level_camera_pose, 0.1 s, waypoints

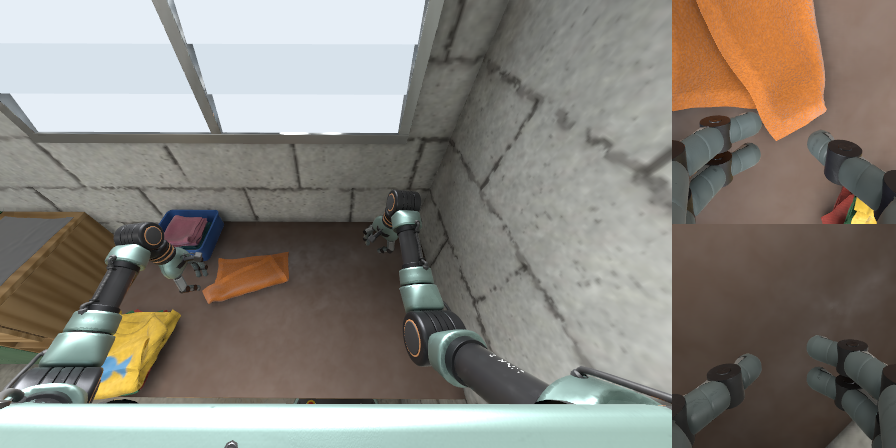R 138 651 447, -17 98 10, -69 -19 70, 29, tips 0 -24 146, 12 23 147, -12 23 147. L -442 671 324, 14 99 0, 9 -1 -100, 30, tips 0 24 145, 12 -23 147, -12 -23 147. Base. Head 0 50. Camera 769, 0 77 64, 100 0 0
R535663362483598510431481570029t500500500i500500500m500500500 L390668331514599500509499400030t500500500i500500500m500500500 B500500500 E500500

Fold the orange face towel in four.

R535663362483598510431481570030m500501500 L390669331513599501503501400031t500499500i500500501m500499501 B500501500 E500495
